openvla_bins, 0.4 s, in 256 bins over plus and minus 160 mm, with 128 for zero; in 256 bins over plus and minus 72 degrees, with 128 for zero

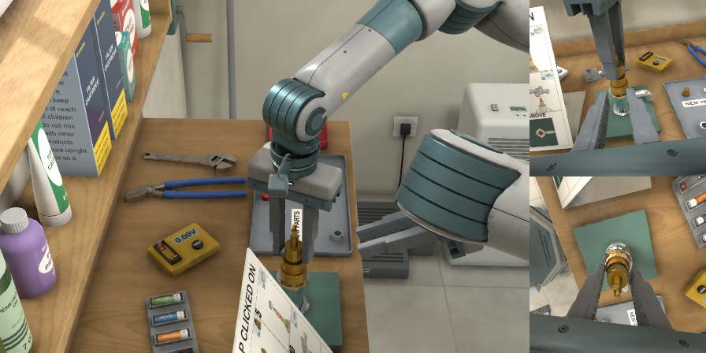R 45 113 1114, 1 78 62, -90 -26 34, 38. L 156 100 1097, -90 31 30, 4 -63 78, 26. Base. Camera 1775, -1 -78 -62

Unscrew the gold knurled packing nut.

128 128 128 128 125 126 0 128 128 128 128 128 128 52 128 128 128
